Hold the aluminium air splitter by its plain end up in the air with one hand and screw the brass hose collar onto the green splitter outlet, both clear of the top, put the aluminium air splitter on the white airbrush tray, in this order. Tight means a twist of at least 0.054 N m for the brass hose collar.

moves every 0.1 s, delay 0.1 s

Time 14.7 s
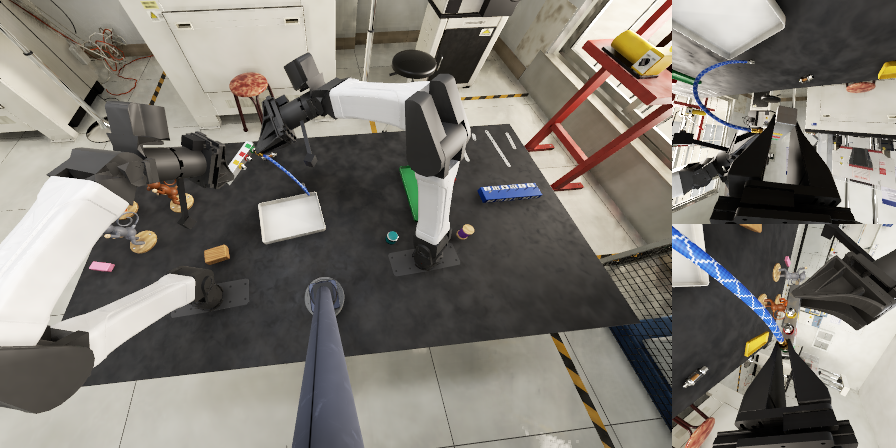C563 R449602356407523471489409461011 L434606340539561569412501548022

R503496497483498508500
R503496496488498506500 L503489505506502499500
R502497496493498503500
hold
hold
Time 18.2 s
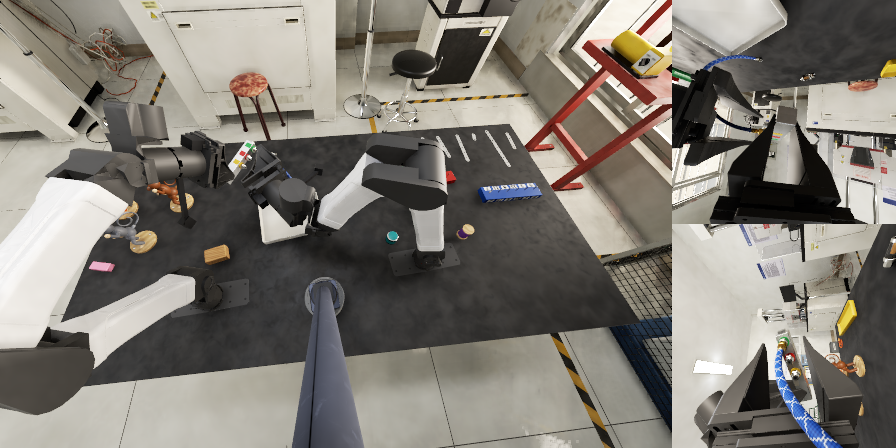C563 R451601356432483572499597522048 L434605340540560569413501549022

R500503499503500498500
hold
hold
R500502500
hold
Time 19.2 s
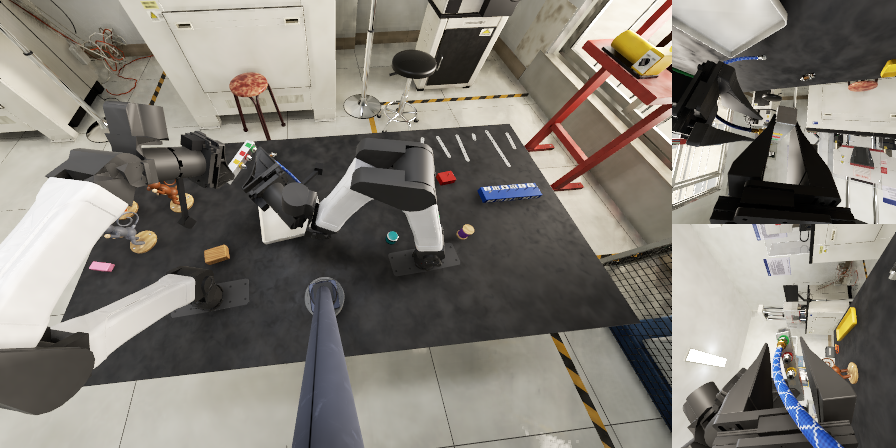C563 R450601355432482571502596527040 L434605340540560569413501549022

hold
hold
hold
R499502500500500500460
hold
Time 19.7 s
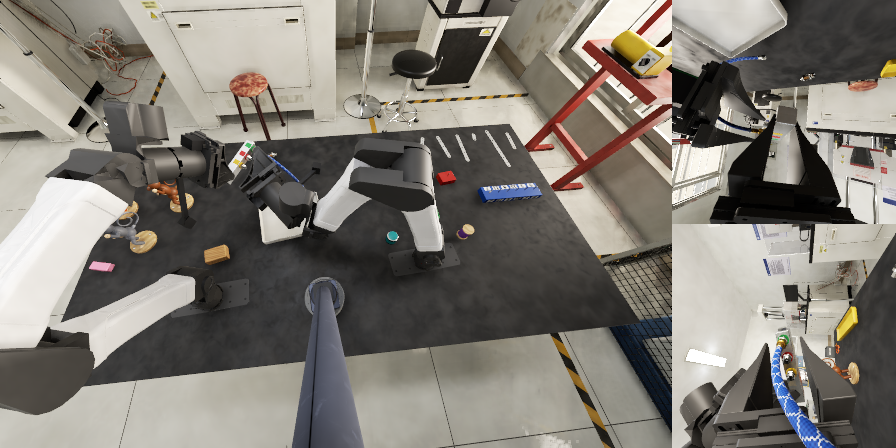C563 R449601355432481571502596527023 L434605340540560569413501549022

hold
hold
R499502500
hold
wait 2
R499502501493500502500
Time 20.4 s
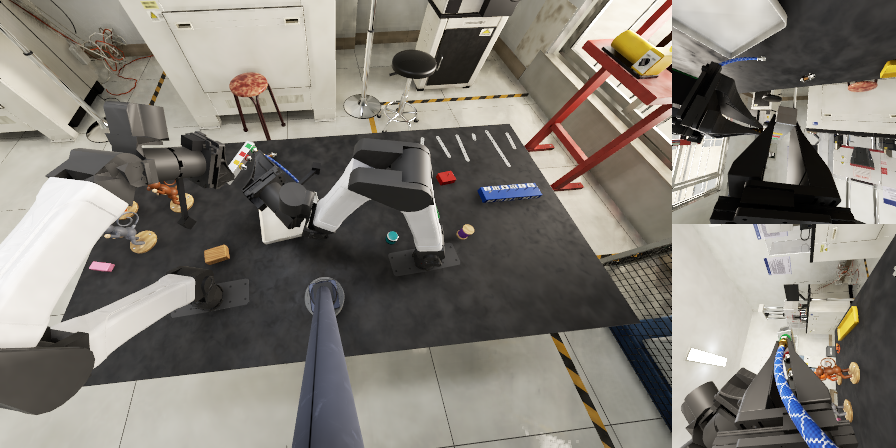C563 R449601355432481571501596527011 L434605340540561569413501549022

R499502502485498506500
R500503503473496513500
R499503501464495518500
R500504500456494522500
R501504500453494524500
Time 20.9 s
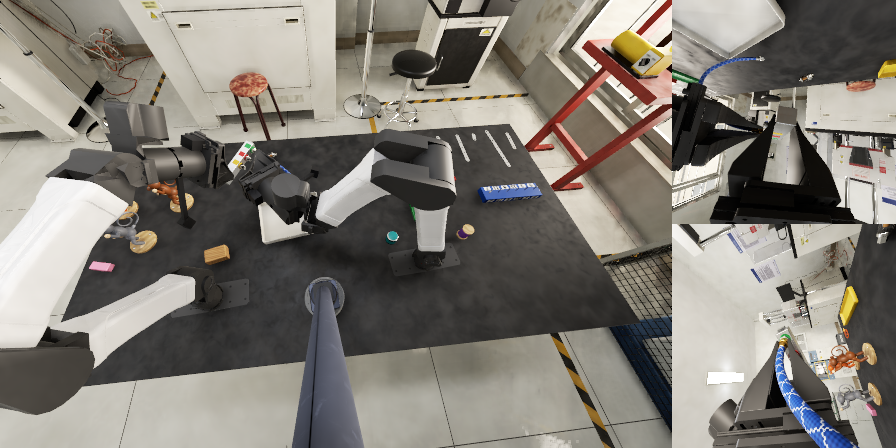C563 R449601356430497571476595480011 L434605340539561569412501548022

R501504499451493525500
R500504499451493525500
R500504498450493525500
R500504498450493525500
R499504497450493525500
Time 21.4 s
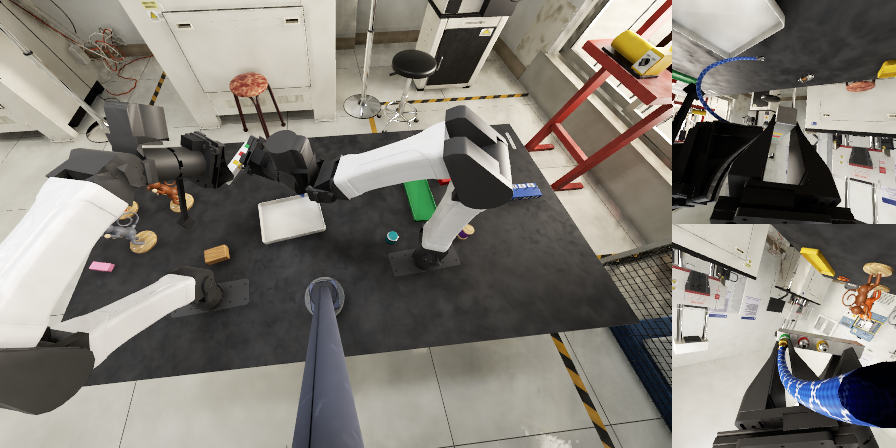C563 R449601357420515559451540423011 L434605340539561569412501548022

R499504496450492525500
R499503496451492525500
R500502496450491526500
R499500496451492526500
R499499497451492527500
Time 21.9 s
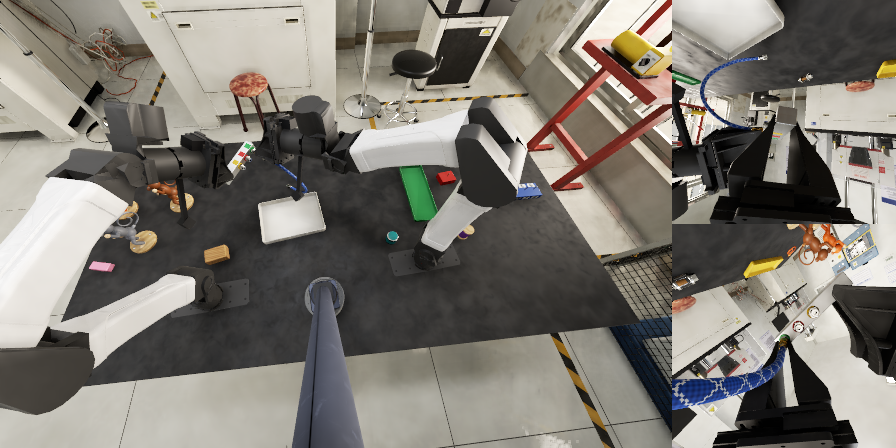C563 R448602356406514532466441427011 L434605340538561569412501548022

R499498498451492527500
R499497498452492527500
R500496499454493526500
R501495499459494524500
R502495499468495520500
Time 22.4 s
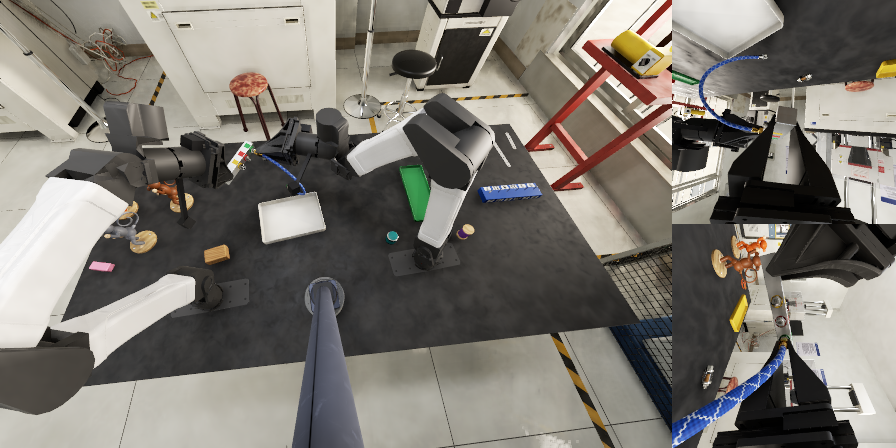C563 R448602356402494520504401487011 L434605340538561570412500548022

R502496499478496514500
R503496500490497508500
R502497500
R501497498500499502500
hold
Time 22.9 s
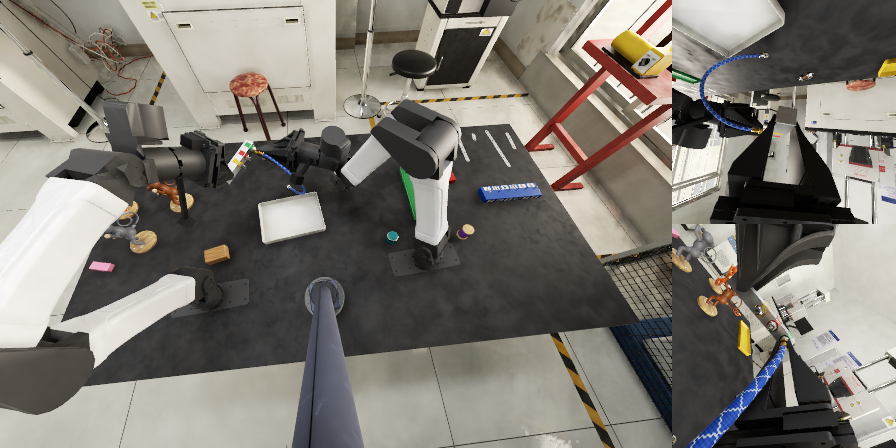C563 R449602356403483519520403515011 L434605340539560570412501548022

R501497500501500501519
hold
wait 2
R501497499
hold
R501498500502500500505
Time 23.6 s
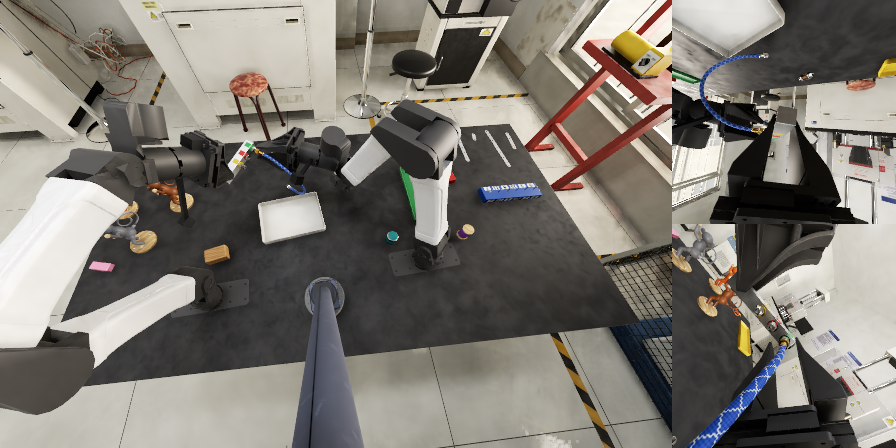C563 R449602356403483519520403515030 L434605340539560570412501548022

R501498499508501497500
R500498498516502492500
R500498499529504485500
R500498499541506478500
R501498499549507474500
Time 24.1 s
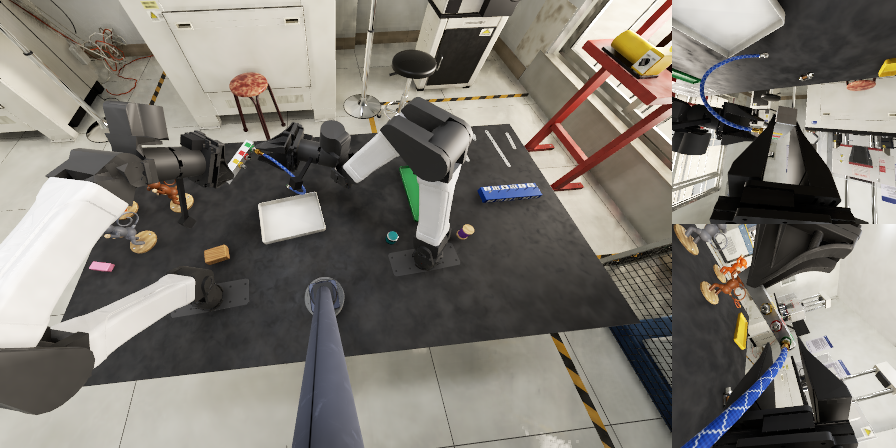C563 R449602355402492519505401486035 L434605340539560570412501548022

R502498500553507472500
R501499499553506471500
R501500499554507471500
R502499500554507471500
R502498501554507471500
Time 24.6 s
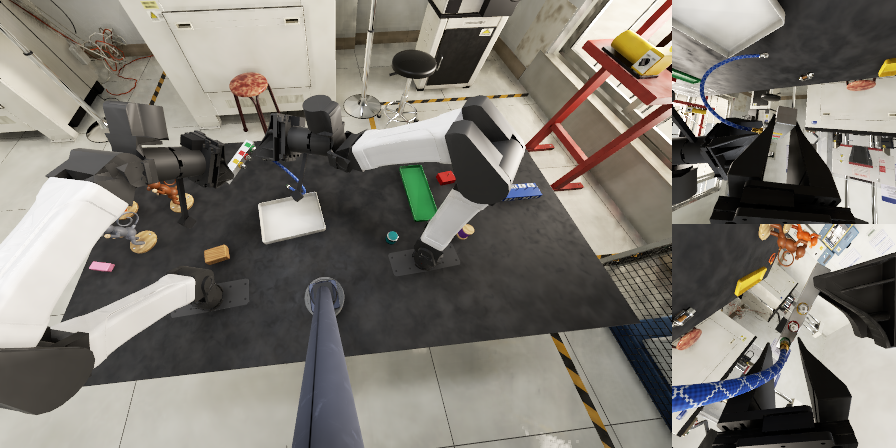C563 R449603355409518538458468415035 L434605340539560570412501548022

R501495501554507471500
R499494501554507472500
R498494501554506472500
R497496501555507472500
R497499500554507471500
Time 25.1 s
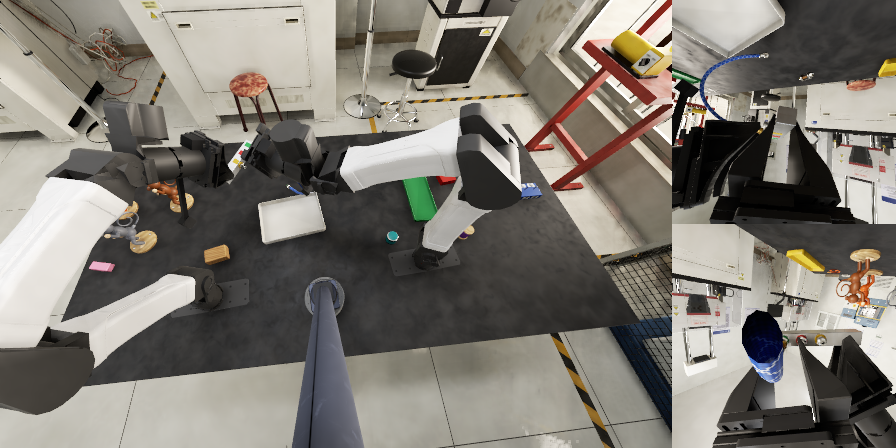C563 R449601356424511564457567439035 L434605340539560570412501548022

R497501499553507471500
R498501499551507472500
R500501499547507474500
R501500498538506479500
R502500498526504486500
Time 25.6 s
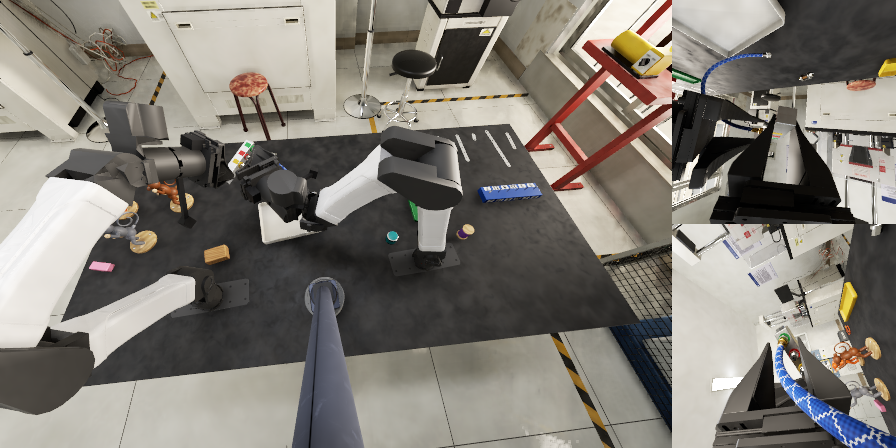C563 R448601356432486572496599515035 L434605340539560570412501548022

R501500498513502493500
R500502498505500497500
hold
hold
R499503500500500499465
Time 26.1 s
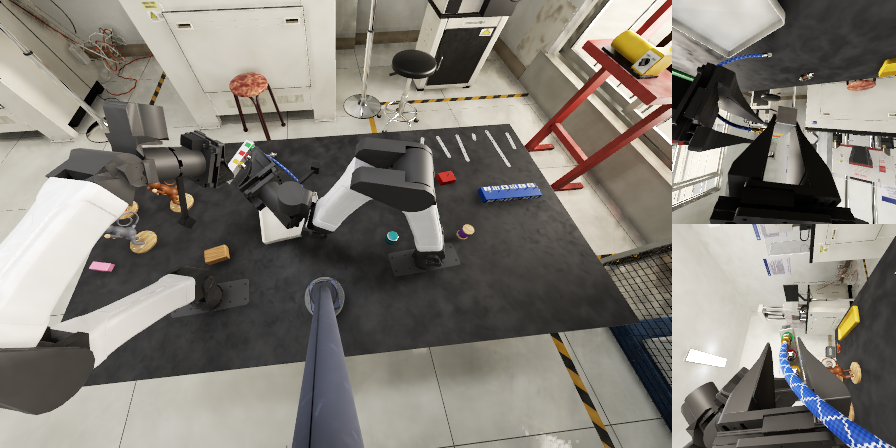C563 R449600355432481571501596527035 L434605340539560570412501548022

hold
hold
R499502500
hold
R499502500495499503500
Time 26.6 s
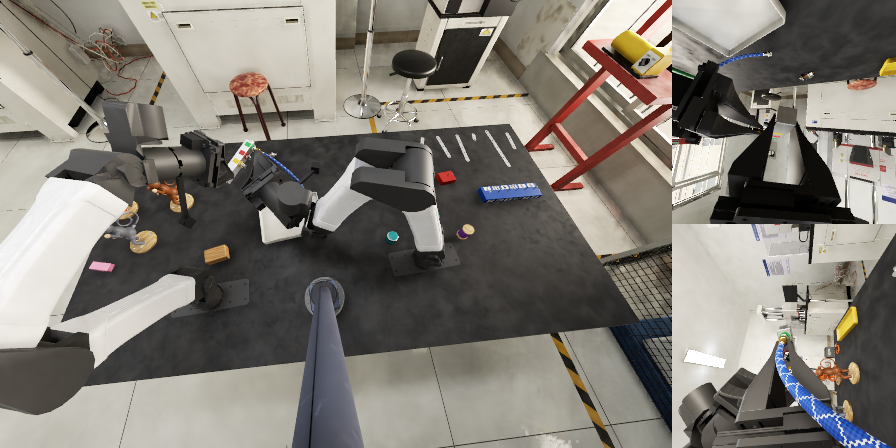C563 R449600355433482572502596526010 L434605341539560570413501548022

R498502500487497507500
R499502502475496513500
R499502503464495519500
R500502502456494523500
R500503500453493525500
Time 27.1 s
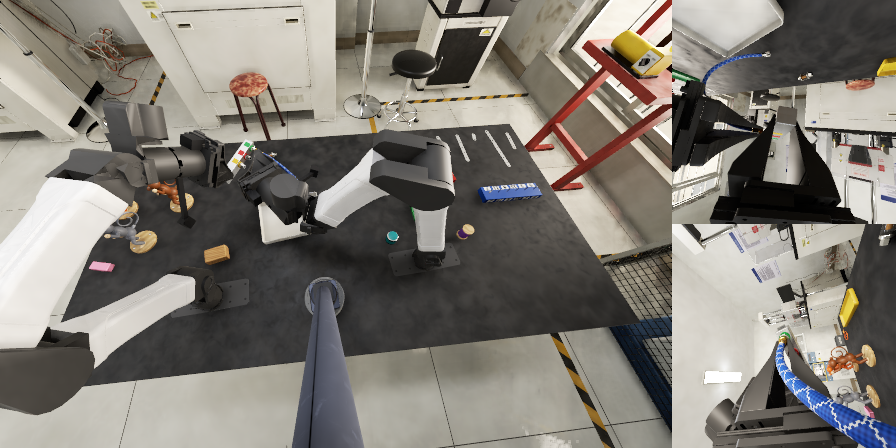C563 R448600356431494572481597489010 L434605341538560570412500548022

R500503500451493526500
R500503499450493526500
R500503499451493525500
R500504498451492525500
R500504497450492526500
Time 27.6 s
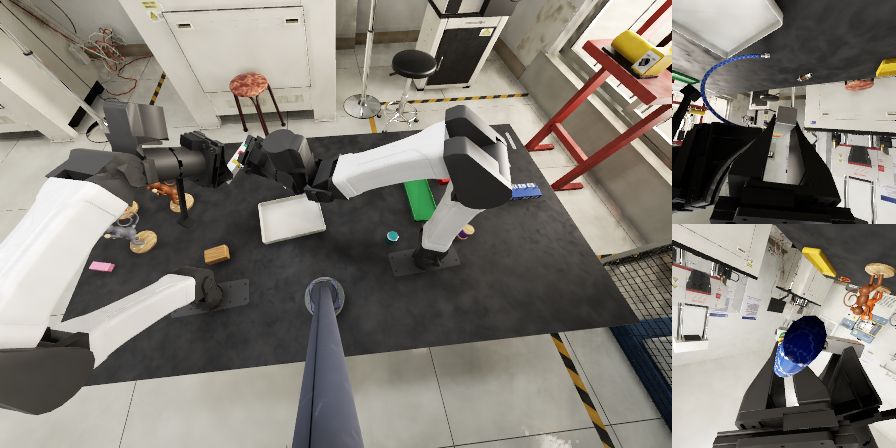C563 R448600357421515559451542424010 L433605340538561570412500548022

R500504497450492526500
R499503497451492525500
R499502496451491525500
R499501496451491526500
R499500496452491527500
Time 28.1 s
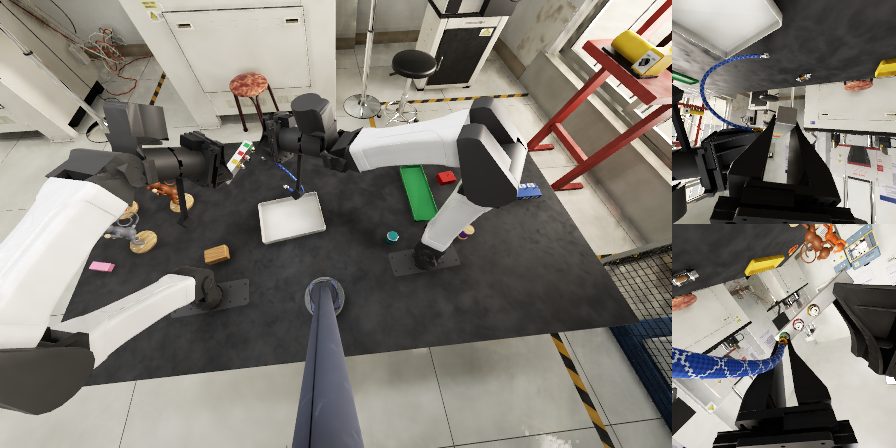C563 R448601357407514533465441427010 L433605340537561570412500547022

R500499497453491527500
R500498498453492528500
R501497498455492527500
R502496498459493525500
R502495497469494520500
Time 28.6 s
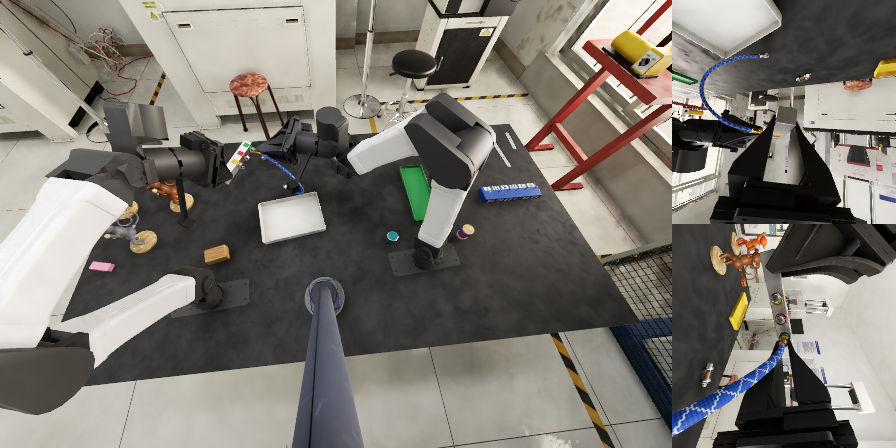C563 R448602357402492521507400494010 L433605341537561570412500547022

R503495498479495515500
R503495499491497509500
R502496497498498504500
hold
hold
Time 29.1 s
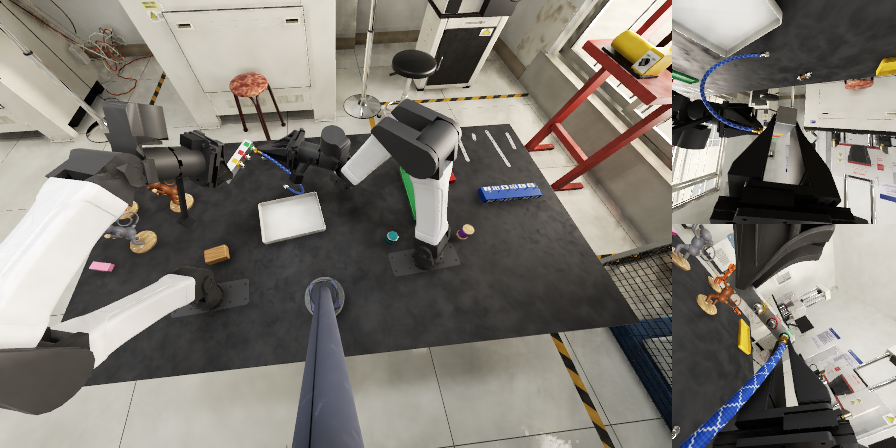C563 R449602357403484520519403516010 L433605341538560570412500547022

R502497498502498502519
hold
R501497498501499501500
hold
R501499501503501499505
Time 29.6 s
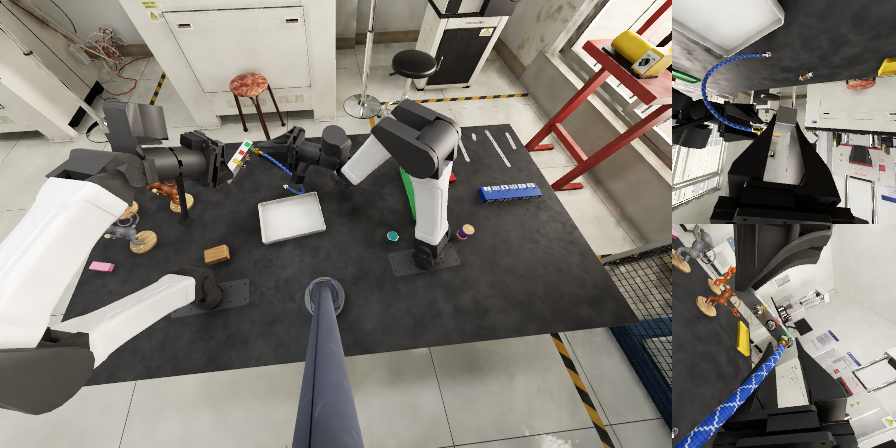C563 R449601356403483518520403515029 L434605341539560570412500548022

R500499501510502495500
R499499499522503489500
R499498498535505482500
R500497499545506476500
R502497500551507473500
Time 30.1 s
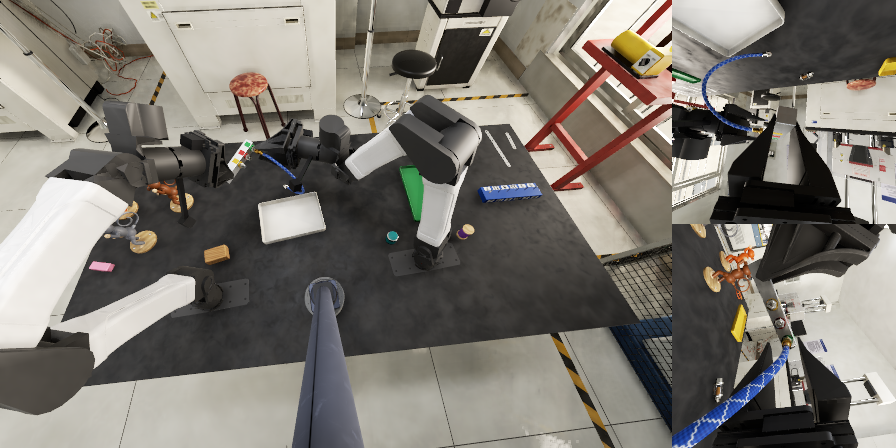C563 R449602356402498521496404472034 L434605341539560570412500548022

R501498499553507472500
R501501498554507471500
R501501499554507470500
R501499500554507470500
R500496501554507471500
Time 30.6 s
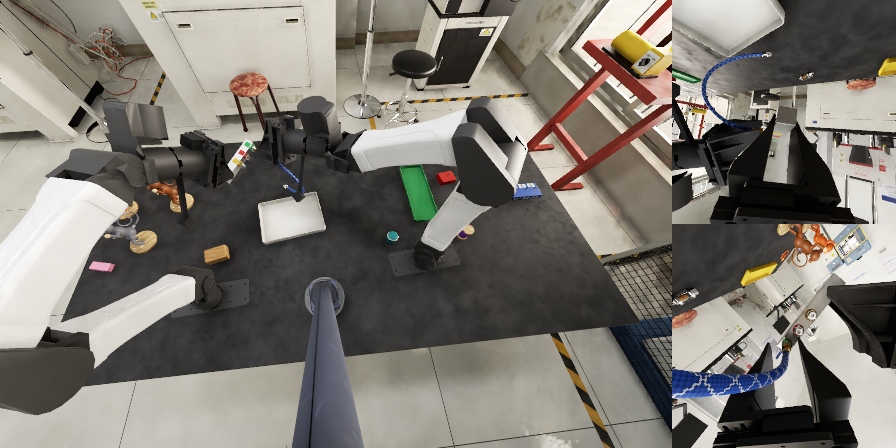C563 R449603356412520543454486412034 L434605341539560570412500548022

R499495501554507472500
R498495501554506472500
R497496501554506471500
R497498501554507471500
R497500500554507471500
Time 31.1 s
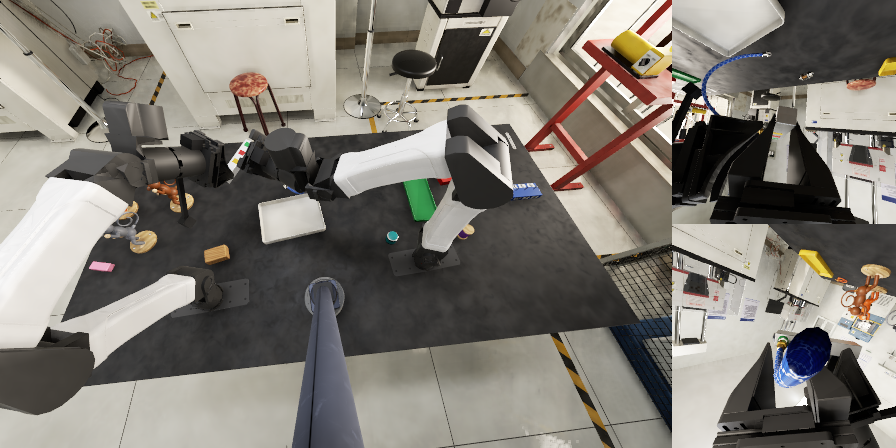C563 R448601356425509566460572444034 L434605341539560570412500548022

R498502500553507471500
R499501499550507473500
R500500498544506476500
R501500498533505482500
R501500498520503489500
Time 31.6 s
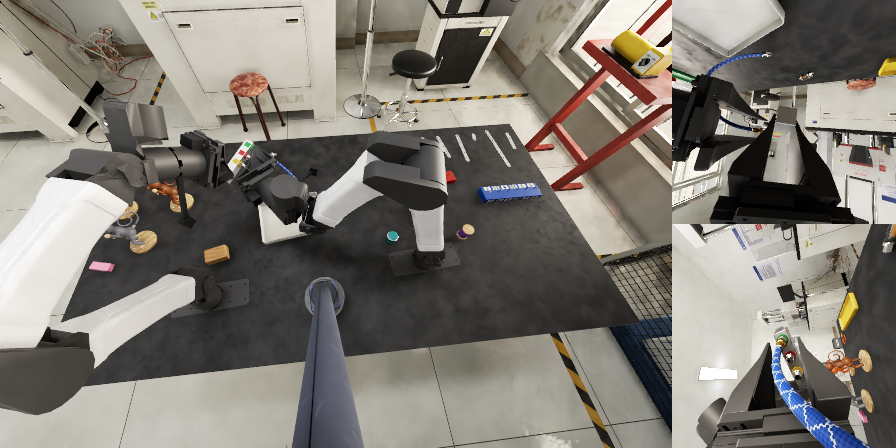C563 R448601356432485572498598518034 L434605341539560570412500548022

R500501498509501495500
hold
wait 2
R500503500500500499465
hold
hold
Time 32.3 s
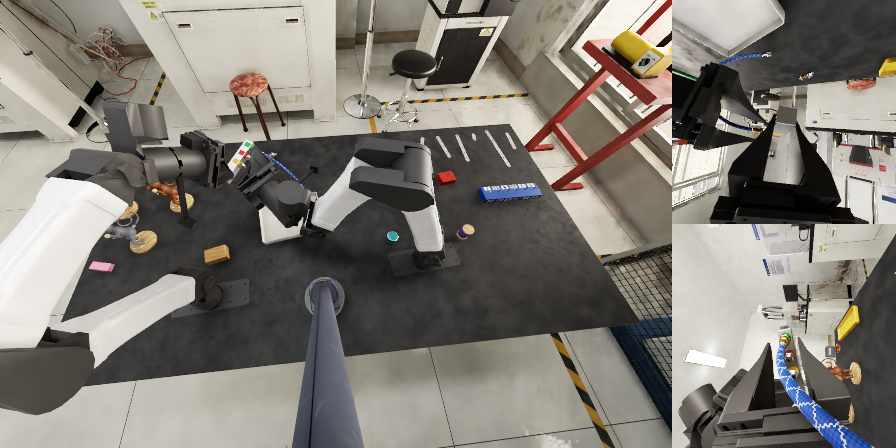C563 R448600356432482571502597526011 L434605341539560570412500548022

hold
R500503500
hold
R500503501498500501500
R499503501492499504500
R499503502481497510500
R500503503469496516500
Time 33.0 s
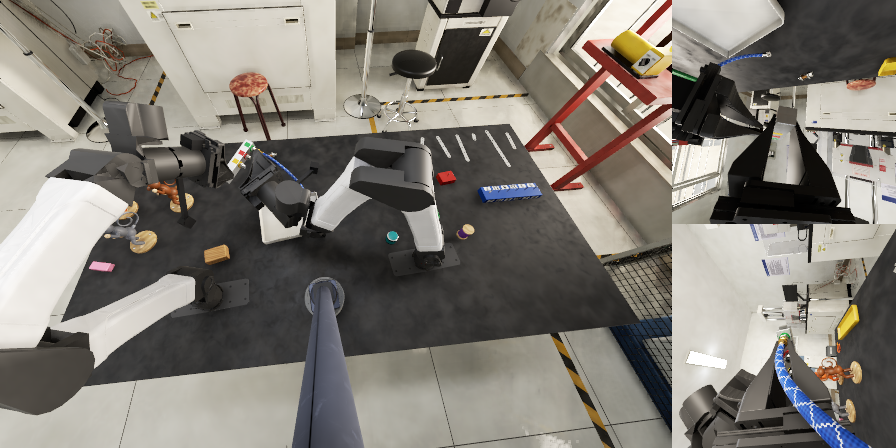C563 R447600356432484572497598520011 L434605340538560570412500548022

R501503503460494521500
R501504500455494524500
R501504500452494525500
R501503500450493526500
R501503500450493526500
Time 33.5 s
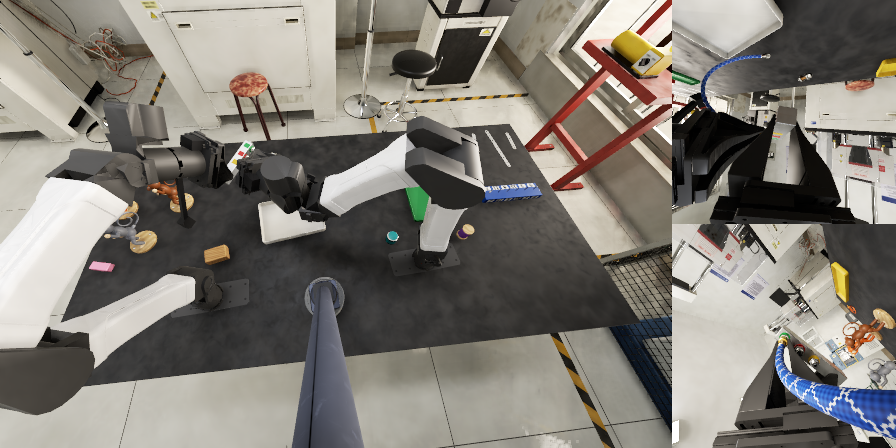C563 R448600357426508566459573445011 L434605340538561570412500548022

R501504499450493525500
R501504498451493525500
R501504497450492525500
R500503497450492525500
R500503497450492525500
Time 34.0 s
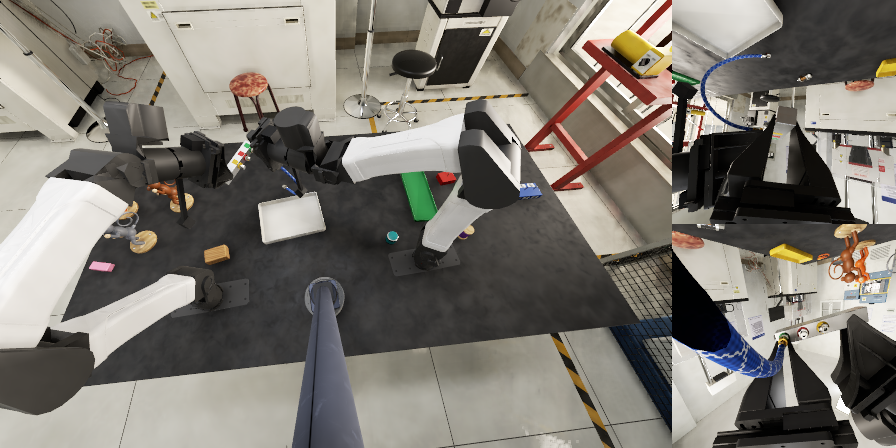C563 R448601357414518547451495413011 L433605340538561570412500548022

R500502496451492526500
R500501496451491527500
R500500497452491527500
R500499497453492527500
R501498497453492527500
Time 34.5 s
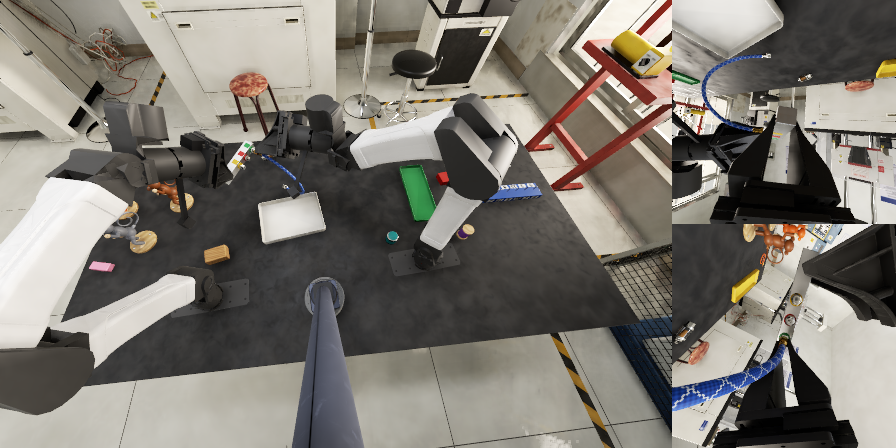C563 R448602357404506526481416450011 L434605340538561570412500548022

R502497498456492526500
R503497497463493522500
R503496497474494517500
R503496498484496511500
R503497499494497506500
